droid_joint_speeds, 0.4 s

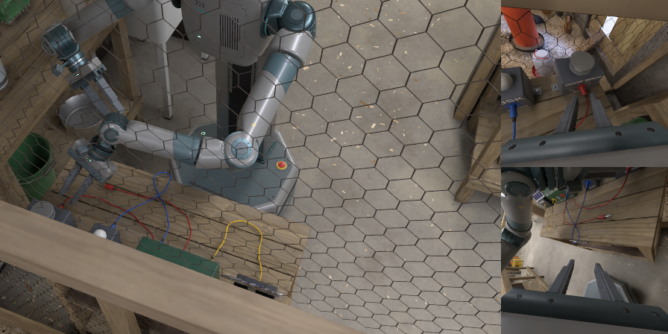R joints 31 47 -14 132 -89 88 55, 473 -179 125, 15 69 -70, 15 -72 -68, 50. L joints 68 5 -67 83 -140 73 67, 760 -146 76, 56 -36 -75, -16 -93 33, 29. Torso joints 670. Base. Camera 1310 636 1388, -54 -23 -81, -43 90 4

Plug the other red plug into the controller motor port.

[0.00, 0.00, 0.00, 0.00, 0.00, 0.00, 0.00, 0.61, 0.05, 0.31, -0.05, 0.17, 0.70, -0.29, -1.23, 0.77, 0.000, 0.000, 0.000, 0.000]
